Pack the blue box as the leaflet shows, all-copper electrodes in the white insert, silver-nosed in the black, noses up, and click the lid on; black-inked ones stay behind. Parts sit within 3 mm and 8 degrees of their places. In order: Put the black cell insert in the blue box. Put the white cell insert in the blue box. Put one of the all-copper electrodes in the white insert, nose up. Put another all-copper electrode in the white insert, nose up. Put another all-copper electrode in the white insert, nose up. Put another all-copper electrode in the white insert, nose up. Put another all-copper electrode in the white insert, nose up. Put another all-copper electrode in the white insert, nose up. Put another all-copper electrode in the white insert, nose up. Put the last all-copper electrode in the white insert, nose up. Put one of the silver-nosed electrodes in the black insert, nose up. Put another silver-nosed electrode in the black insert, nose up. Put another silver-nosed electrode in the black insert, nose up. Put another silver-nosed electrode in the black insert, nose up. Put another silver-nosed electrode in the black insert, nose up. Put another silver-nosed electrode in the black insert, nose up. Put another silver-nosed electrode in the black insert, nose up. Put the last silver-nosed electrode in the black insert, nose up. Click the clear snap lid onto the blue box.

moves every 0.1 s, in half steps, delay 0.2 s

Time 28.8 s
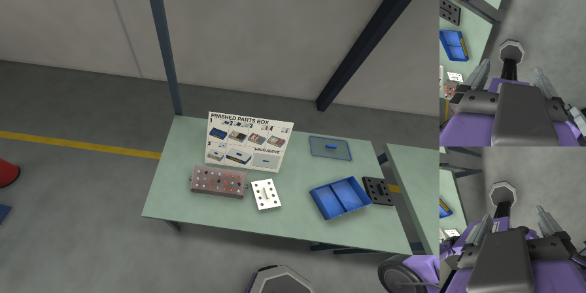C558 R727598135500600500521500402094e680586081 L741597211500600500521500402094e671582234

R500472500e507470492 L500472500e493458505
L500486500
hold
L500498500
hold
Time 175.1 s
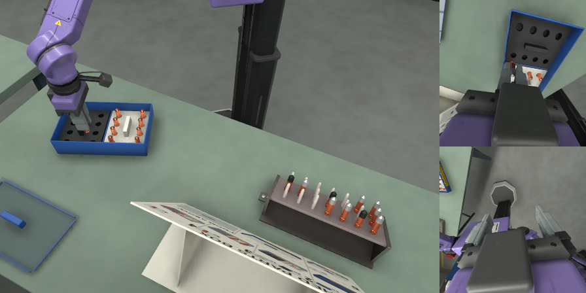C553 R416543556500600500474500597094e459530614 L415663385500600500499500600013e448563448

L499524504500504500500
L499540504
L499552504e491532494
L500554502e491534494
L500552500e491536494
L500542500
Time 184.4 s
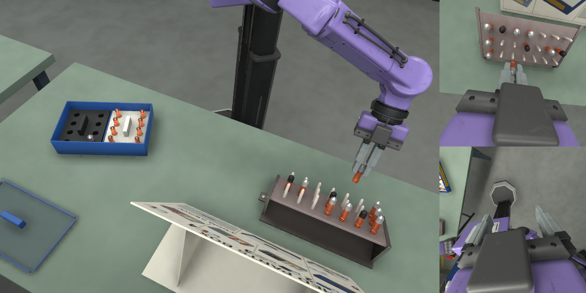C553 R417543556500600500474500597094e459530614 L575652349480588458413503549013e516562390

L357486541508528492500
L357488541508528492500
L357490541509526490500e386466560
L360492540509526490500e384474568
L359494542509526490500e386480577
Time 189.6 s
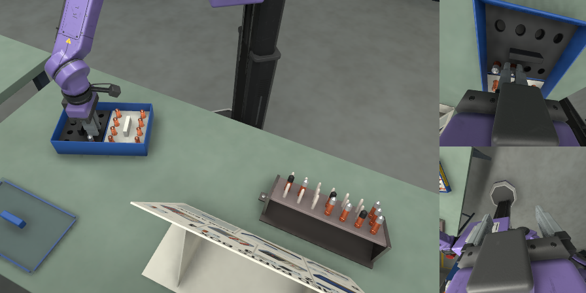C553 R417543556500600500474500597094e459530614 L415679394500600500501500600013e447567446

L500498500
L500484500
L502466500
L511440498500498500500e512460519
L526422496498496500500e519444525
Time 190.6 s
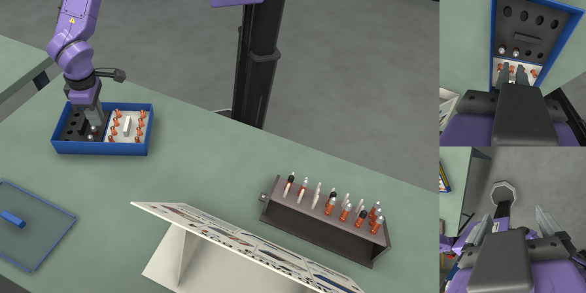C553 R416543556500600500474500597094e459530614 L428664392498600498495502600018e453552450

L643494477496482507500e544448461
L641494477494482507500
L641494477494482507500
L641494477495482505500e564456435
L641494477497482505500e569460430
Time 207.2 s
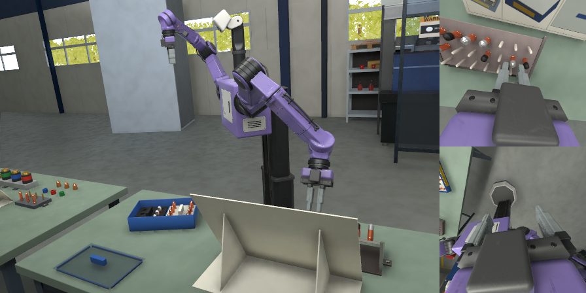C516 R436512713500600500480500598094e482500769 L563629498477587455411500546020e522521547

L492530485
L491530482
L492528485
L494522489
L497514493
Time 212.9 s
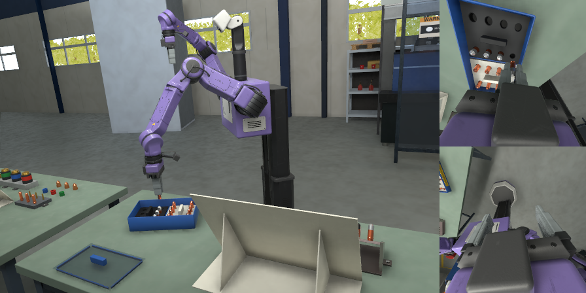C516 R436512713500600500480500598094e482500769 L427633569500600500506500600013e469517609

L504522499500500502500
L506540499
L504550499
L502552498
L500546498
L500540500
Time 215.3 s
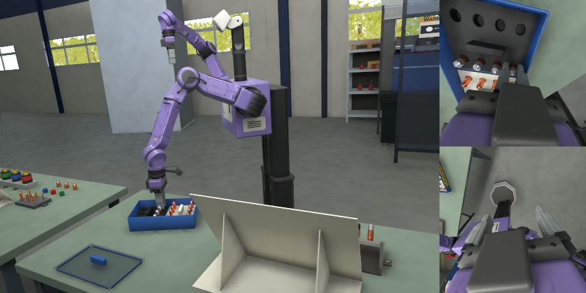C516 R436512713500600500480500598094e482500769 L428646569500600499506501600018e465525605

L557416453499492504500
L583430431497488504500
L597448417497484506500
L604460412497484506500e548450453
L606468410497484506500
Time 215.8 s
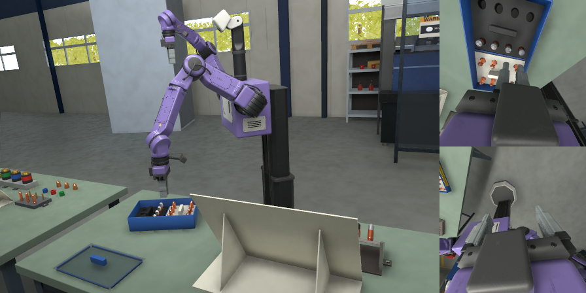C516 R436512714500600500480500598094e482500769 L437631561497600498501502600018e474511602

L608470411497484506500
L610470413495482505500
L612470413495482507500
L614470414495482507500
L614472414495482507500e566476448
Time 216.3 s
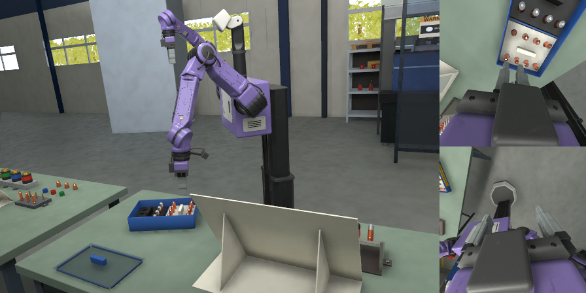C516 R436512713500600500480500598094e482500769 L459624543493600495489504599018e486502590

L614474416495482505500
L614474416495482505500
L615474418495480507500
L617476418495480507500
L619478421495480507500
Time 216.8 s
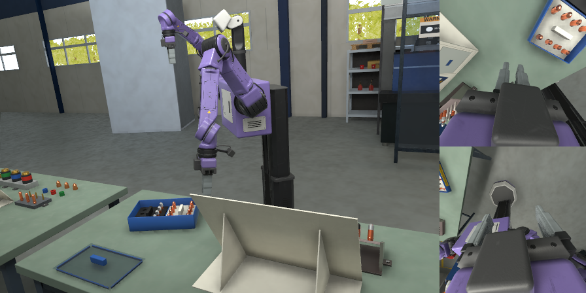C516 R436512713500600500480500598094e482500769 L482618525488599491477506597018e501497580

L621480421495480507500e557500463
L622480423495478507500e538508466
L622482425495478507500e518516466
L622482427494478509500e508522463
L623484430492478509500e503530458
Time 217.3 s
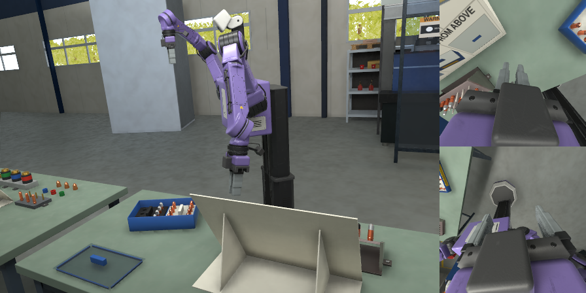C516 R437512713500600500480500598094e482500769 L507614509484598486462507592018e512498572

L627488432492476509500e502536452
L629490434492476509504e513540447
L632492437492476509500e522544443
L634494441492474509500e532548441
L635498446492474511497e538552442
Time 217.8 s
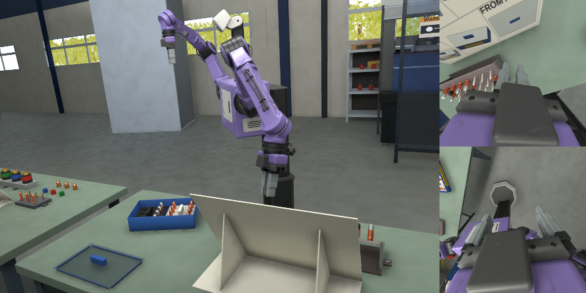C516 R436512713500600500480500598094e482500769 L533611495480596479447507585022e514505562

L636502452492472511500e543560440
L637506458492472511500e548566441
L640512465492470511500e550572444
L641518471492470511500e556580445
L641524481492470513500e561586449
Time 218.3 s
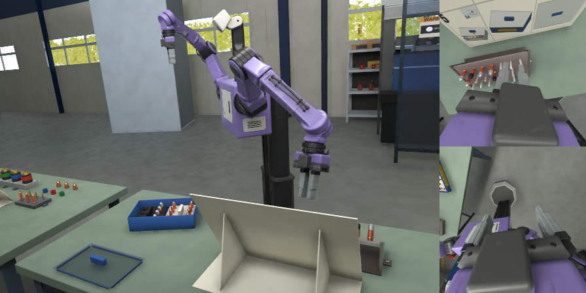C516 R436512713500600500480500598094e482500769 L563612484477593470430506571019e523517550

L640530489492468513505e562594456
L633536496492468513500e567598463
L624542499492470511500e564604470
L602548499492474511500e560596480
L574552494495480507505e547584488
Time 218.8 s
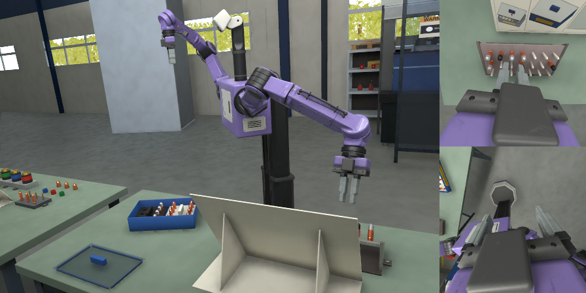C516 R436512713500600500480500598094e482500769 L589617482476589461417502556019e536536540

L546548490495486505505e531564495
L524536488497490504497
L510524491498494502500
L501514494
hold
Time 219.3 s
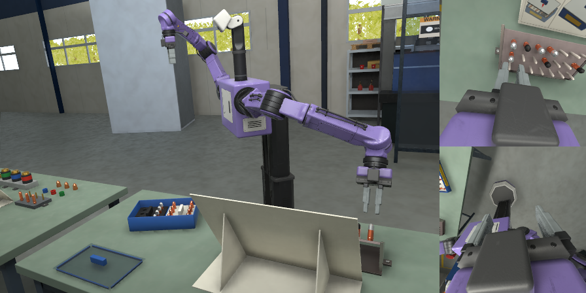C516 R436512713500600500480500598094e482500769 L602626480477587456411500546021e544549539

hold
L500502500
hold
hold
hold
L497502495500502500500
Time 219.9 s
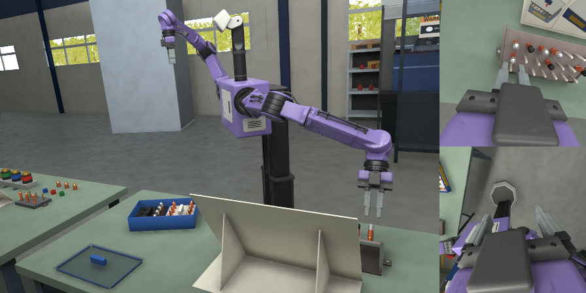C516 R436512713500600500480500598094e482500769 L602627479477587456411500545021e544550539

L493506491
L492516487
L491526482
L491534480
L489538480
L491534482498500500500
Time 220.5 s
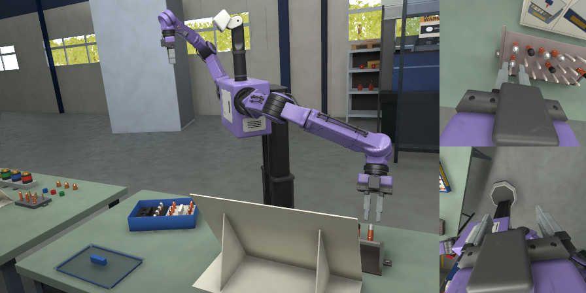C516 R436512713500600500480500598094e482500769 L600631477477587456411500546021e545552539

L492528487
hold
hold
hold
L500500500500500500479
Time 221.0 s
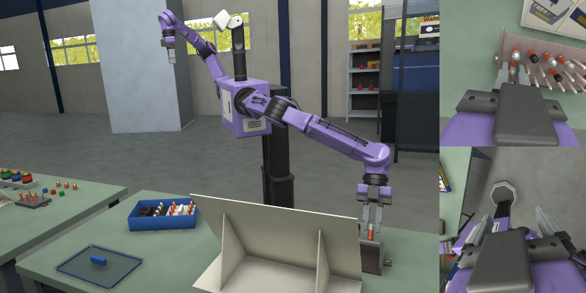C516 R436512713500600500480500598094e482500769 L599636474477586455411500546021e546554539

hold
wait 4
L503488507
L508472515
L514448527
L514430535
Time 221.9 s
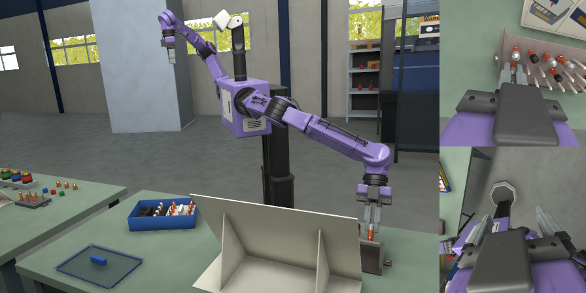C516 R436512713500600500480500598094e482500769 L599635475477586455411500546013e546553539

L497420542502504498500
L468418543503508496500
L429428539503514494500
L393444533505518493500
L370458527508522491500
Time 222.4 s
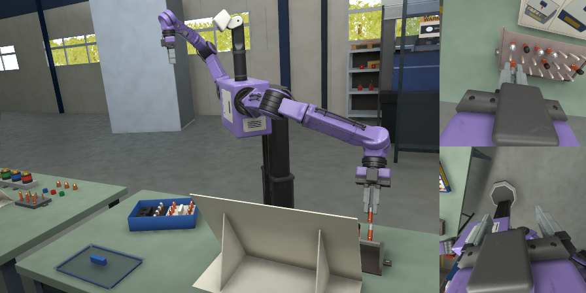C516 R437512713500600500480500598094e482500769 L597620483477587456413502549013e537542539

L358470525508524491500
L356476526508524491500
L355478528508524491500
L355480528508524491500
L355482530508524491500e391466555
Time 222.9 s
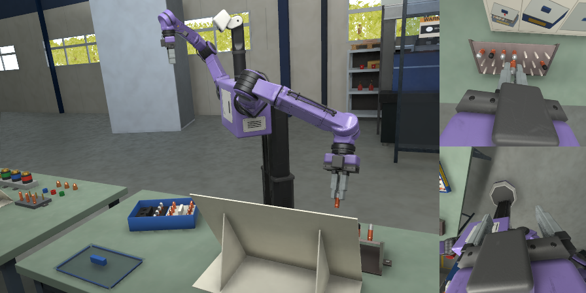C516 R436512713500600500480500598094e482500769 L572613487477590462420505560013e516527545

L357484531508524491500e394474561
L357486533508524491500e398480566
L356488535508524491500e403484573
L356490537508524491500e408488578
L358492539508524491500e413492583
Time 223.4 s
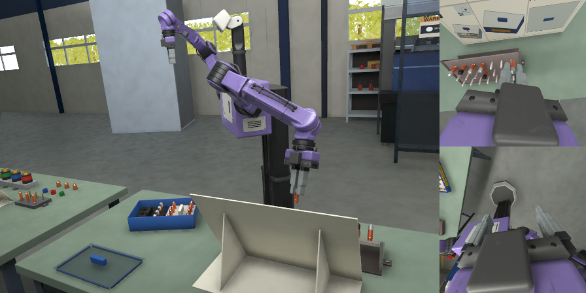C516 R436512713500600500480500598094e482500769 L543609493478593470432507573013e494521558

L358494539506524491500e421496586
L359498541506522491500e429500587
L359500541506524491500e434504588
L361502543508524491500e443508588
L362504546508524491500e449510587
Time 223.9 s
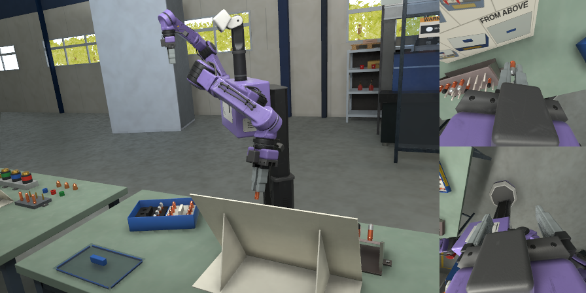C516 R436512713500600500480500598094e482500769 L514608501480595477445508583013e477520575

L364506548506522491500e455512584
L364508548506522491500e462514581
L364510550506522491500e467518576
L366512550506524491500e472520570
L367516553506524491500e475524565
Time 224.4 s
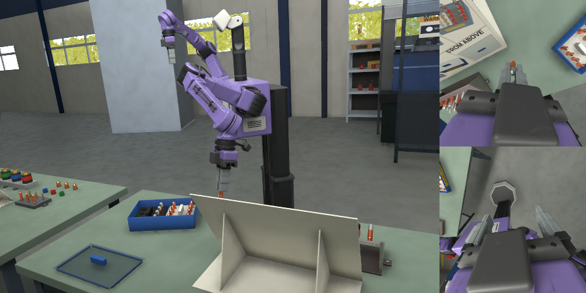C516 R436512713500600500480500598094e482500769 L486609510484597484459508591013e468523593

L367518553506524491500e480524558
L367520555508522491500e483524550
L369522557508522491500e484526544
L371522557505522493500e485528538
L372526560505522493500e487530530
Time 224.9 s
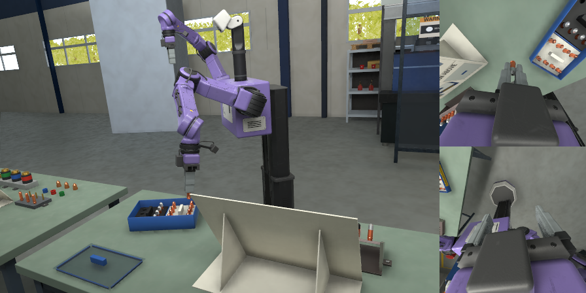C516 R436512713500600500480500598094e482500769 L458612520489599491475506597013e463528605

L372528560505522493500e488532524
L374530562506522491500e487536514
L376532562506522491500e488538510
L380536563506522491500e488542500
L386540560505520493500e488544490
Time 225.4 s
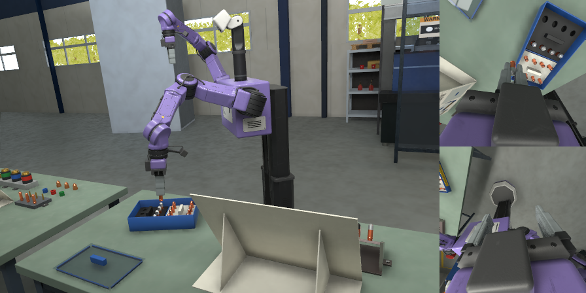C516 R436512713500600500480500598094e482500769 L429619534495600496493503600013e460535609

L398546554505518495500e489548484
L420550541505514497500
L444550529502510498500
L469542517
L485530508500504500500
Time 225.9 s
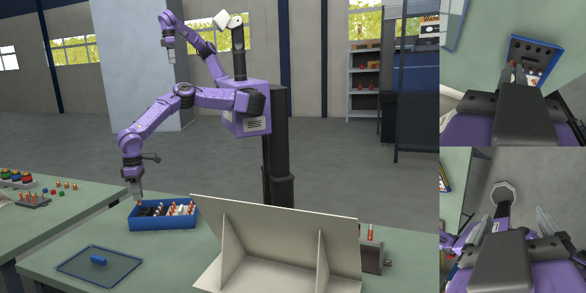C516 R436512713500600500480500598094e482500769 L411627544500600500504500600013e458545607

L493518503
L498510500
hold
L500502500
hold
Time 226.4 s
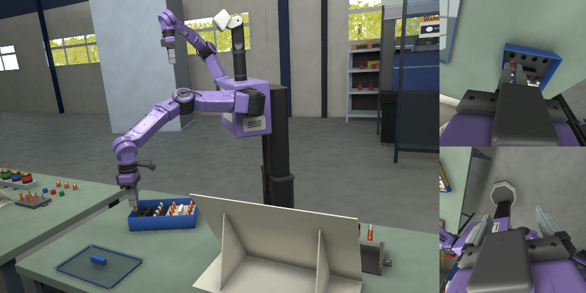C516 R436512713500600500480500598094e482499769 L407632545500600500507500600013e458548605

hold
hold
L500514498
L500530498500498498500
L500550498
L500560498
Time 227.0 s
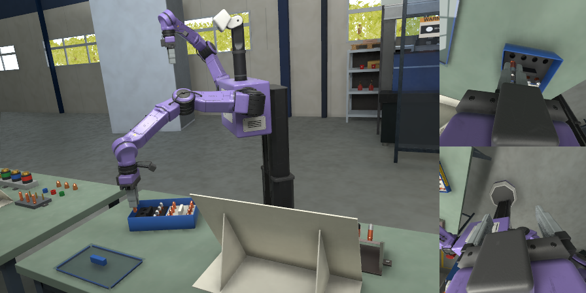C516 R436512713500600500480500598094e482499769 L407635545501600500506500600013e458549605

L500558498
L500550500e499536494
L500540500
L502532500
L500520500
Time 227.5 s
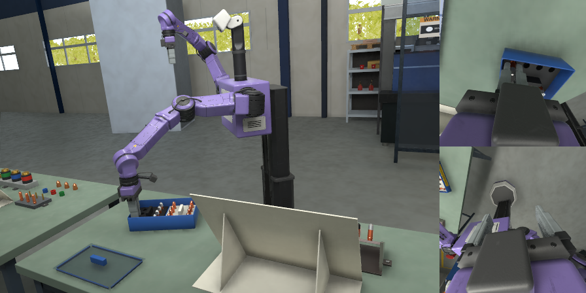C516 R436512713500600500480500598094e482500769 L407645545501600500506500600013e458556602

L500510500
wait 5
L500502500
hold
hold
L500502500500500500514
L500502500500500500505
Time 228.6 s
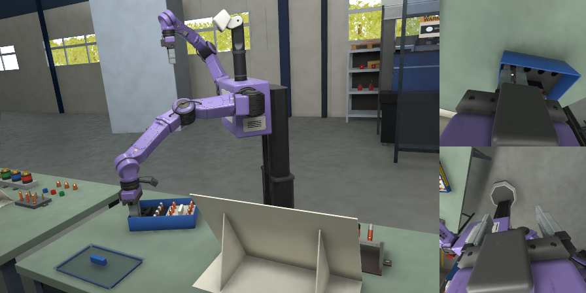C516 R436512713500600500480500598094e482500769 L407648545501600500506500600013e458558602

hold
hold
L500498500
L500484500
L502466500
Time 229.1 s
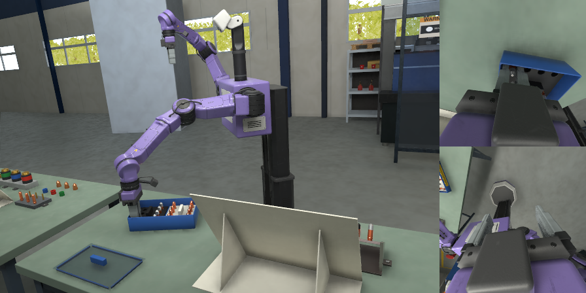C516 R436512713500600500480500598094e482500769 L407648545501600500506500600018e458558602

L505436493500498502500
L514414480497494504500
L536410453497486508500e504438511
L559420427494476509500e506444499
L579440406494470511500e508456487
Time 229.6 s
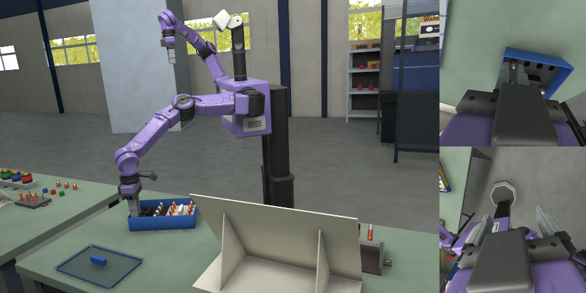C516 R436512713500600500480500598094e482499769 L409636542499600499503501600018e458549604

L588454397492466513500e508462475
L600464399491466515500e509466473
L607468404491466515500e511466473
L616472414491468515500e513464472
L621474421492468513500e513468470
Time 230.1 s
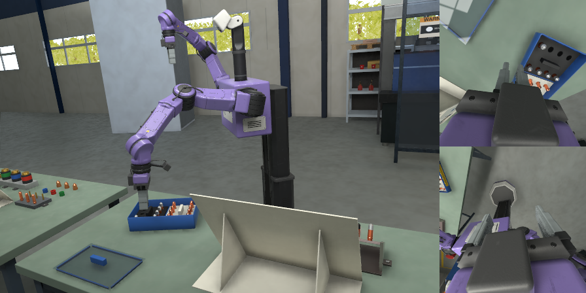C516 R436512713500600500480500598094e482500769 L425626524491599493482505598018e460541600

L626478428492470513500e516468468
L629480432492470513500e516472464
L634484439494472511500e519472461
L635484446494472511500e519476457
L638486452494474511500
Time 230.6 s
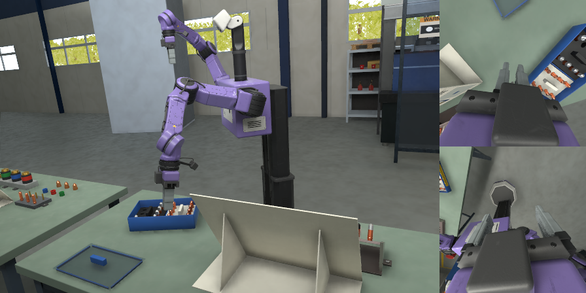C516 R436512713500600500480500598094e482500769 L450622509483597485461507592018e463534593

L639486455492474511500
L641490459492474509500e532476443
L642490463494474509500e535482439
L644492465494476509500e537486437
L643492467494476509505e544486432
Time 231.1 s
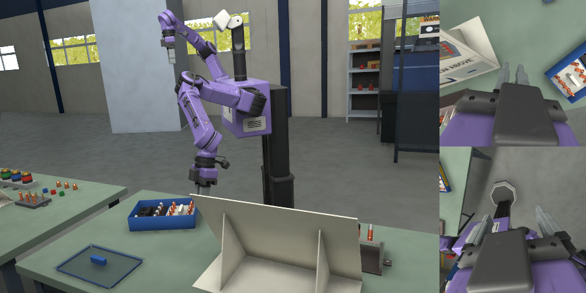C516 R436512713500600500480500598094e482500769 L479619499479595477444508582018e469529582

L645494472494478509500e550488429
L644494476494478509496e557490426
L646496478494478509500e561494427
L645496480494478509497e567496426
L647498482495478507500e573500427
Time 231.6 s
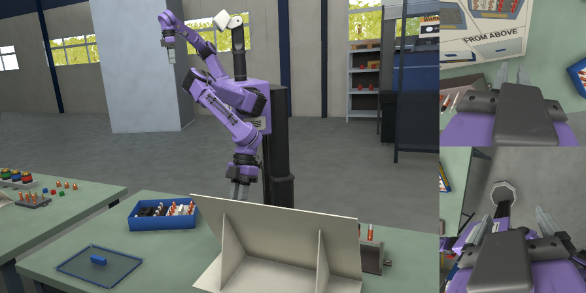C516 R436512713500600500480500598094e482500769 L509617493477593470431506572019e479526567

L647498482495480507500e581502430
L649498484495480507500e587508431
L648500486495480507500e590512436
L648500488495480507500e595516439
L646502490495482507500e596520445
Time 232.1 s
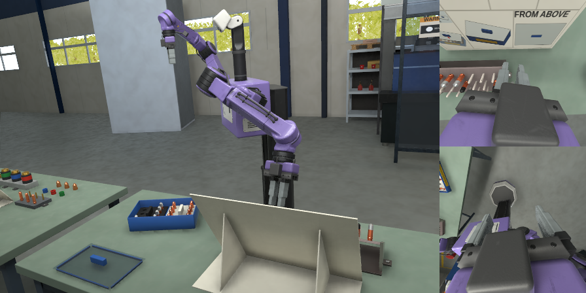C516 R436512713500600500480500598094e482500769 L542617489476590463420503559020e496527553

L640506489495482507500e597524452
L630512489495484507500e594532457
L604520485495486505500
L576528482497490504500
L544528481498492502500
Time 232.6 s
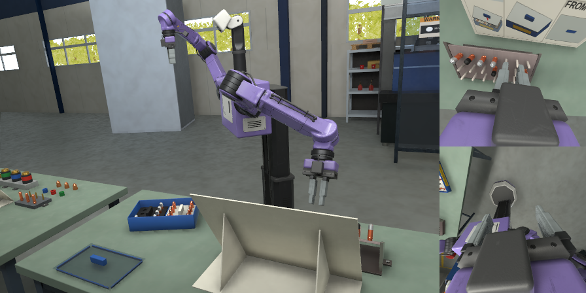C516 R436512713500600500480500598094e482500769 L567618487476587458414500550020e516532543

L521526485
L506518491
hold
L498504498
hold
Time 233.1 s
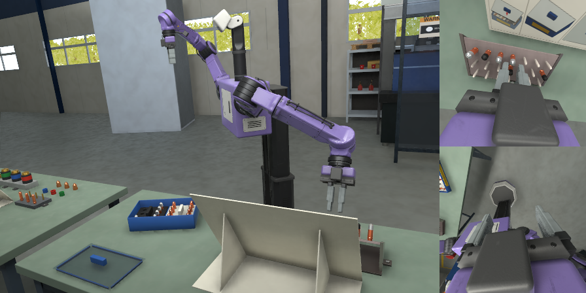C516 R436512713500600500480500598094e482500769 L575623484477587456411500546020e522536541

hold
hold
L497510495
L493520491
L490534484
L489540480
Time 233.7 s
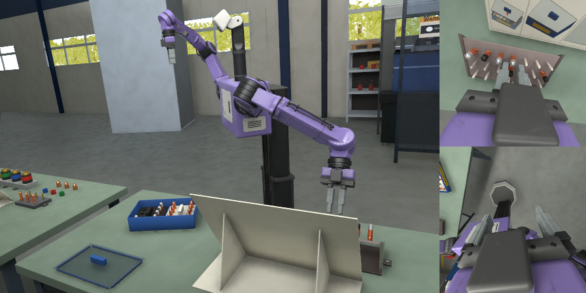C516 R436512713500600500480500598094e482500769 L574626483477587456411500546020e522537540

L489538482
L490528486
L495516491
hold
hold
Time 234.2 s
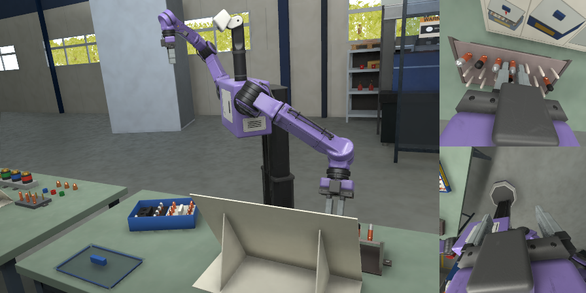C516 R436512713500600500480500598094e482500769 L573632480477587456411500546020e524540539

L500500500500500500480
hold
hold
hold
hold
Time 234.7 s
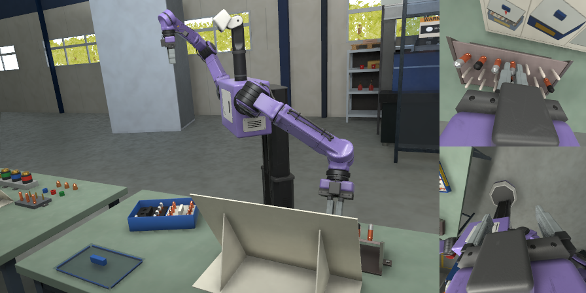C516 R436512713500600500480500598094e482500769 L573632480477587456411500546013e524540539

hold
L503488507
L508472513
L514450525
L514434535
L497422542500504498500
L470422544500506498500
L431434537503512496500e423454534
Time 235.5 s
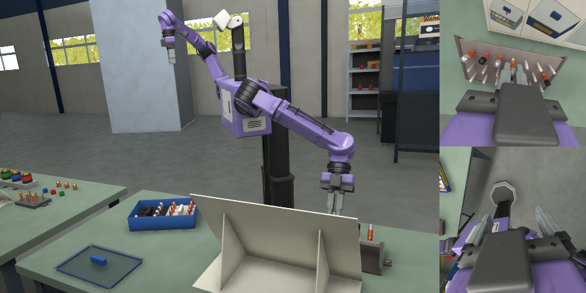C516 R436512713500600500480500598094e482500769 L575624483477587456411500546013e521535541

L398450529503514494500
L373466521505518493500
L361476517505518493500
L357482519505518493500e398478564
L359484519505518493500e401484569
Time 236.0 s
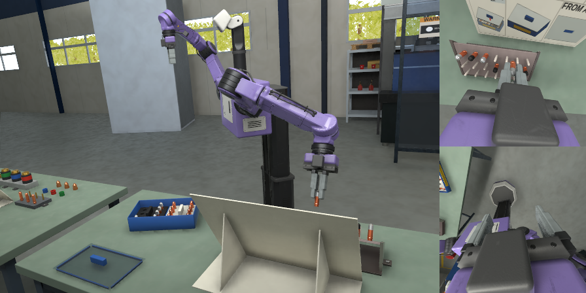C516 R436512713500600500480500598094e482500769 L555612490477588459416503554013e503526550

L359486521505520493500e406490573
L358486523505520493500e416490577
L360488525505520493500e421494582
L360488525505520493500e427496583
L362490527506520491500e435500584
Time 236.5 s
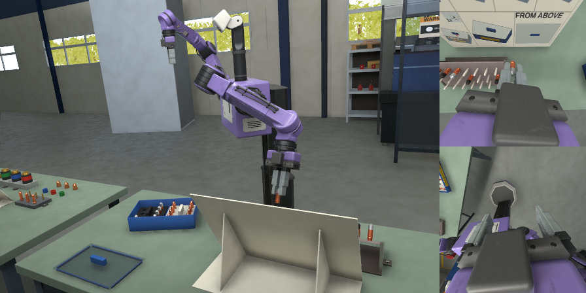C516 R436512713500600500480500598094e482500769 L526609494477591465424506565013e483523565

L362490527506520491500e441502583
L363492530506520491500e447506584
L363492532505522493500e454510581
L362494536508522491500e460512579
L362496538508522491500e467512574
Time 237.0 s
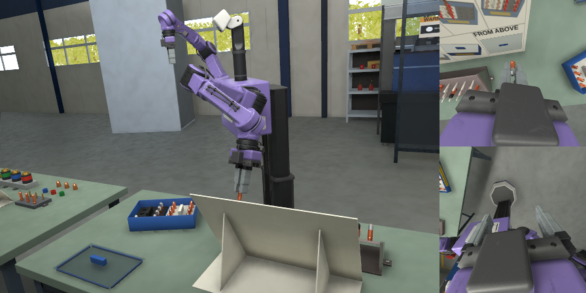C516 R436512713500600500480500598094e482500769 L501607499478593471433508574013e471524583

L363498540506522491500e472512570
L365500542506524491500e477514565
L366502546506524491500e480516559
L368504549506526491500e483518554
L371510553506526491500e483520550
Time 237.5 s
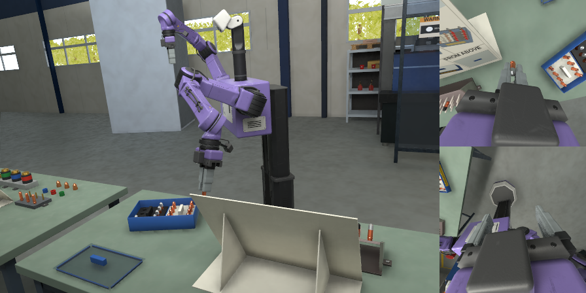C516 R436512713500600500480500598094e482500769 L472606507481596478447508584013e465527597

L373512558506526489500e486522544
L374516562508526489500e487524540
L377518567508528489500
L382522573508530489500
L387528578508530489500
